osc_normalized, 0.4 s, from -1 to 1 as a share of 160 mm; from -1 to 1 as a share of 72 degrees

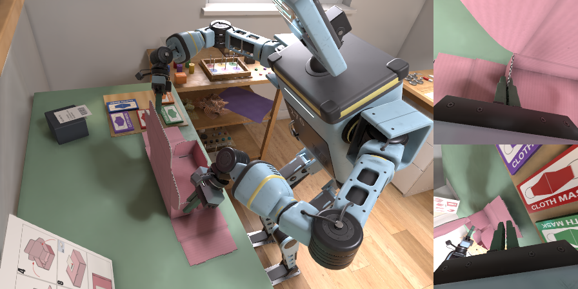R 562 -303 97, 22 64 -74, -25 -70 -67, 5. L 572 128 43, 57 -5 -82, 3 -100 9, 2. Base. Camera 750 637 760, -33 -68 -65, -93 35 10

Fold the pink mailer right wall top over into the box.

[0.003, 0.102, -0.084, 0.021, -0.004, 0.053, 0.86, -0.003, 0.048, -0.001, -0.135, -0.004, -0.001, 1.00, 0.000, 0.000, 0.000]
